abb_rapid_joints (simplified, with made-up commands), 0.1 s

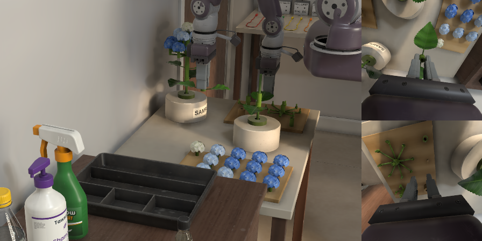R joints -4 36 42 118 0 -16 4, 274 -175 829, -1 0 -100, 0 100 0, 26. L joints -15 23 45 86 1 27 14, 424 92 922, 0 -1 -100, 0 100 -1, 15. Torso joints 773. Base. Camera 2 1646 1446, 28 -89 -37, -95 -31 2
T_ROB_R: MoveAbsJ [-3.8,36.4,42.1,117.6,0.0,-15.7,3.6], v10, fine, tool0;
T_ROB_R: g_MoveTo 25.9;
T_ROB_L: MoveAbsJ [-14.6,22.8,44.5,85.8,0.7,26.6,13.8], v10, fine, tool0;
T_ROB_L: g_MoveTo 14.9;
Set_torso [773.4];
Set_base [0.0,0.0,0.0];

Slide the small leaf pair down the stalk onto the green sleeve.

T_ROB_R: MoveAbsJ [-3.7,36.4,42.1,117.7,0.0,-15.8,3.6], v10, fine, tool0;
T_ROB_L: MoveAbsJ [-14.5,22.8,44.5,85.8,1.1,26.6,13.5], v10, fine, tool0;
T_ROB_L: g_MoveTo 0.0;
Set_base [0.1,0.0,0.0];
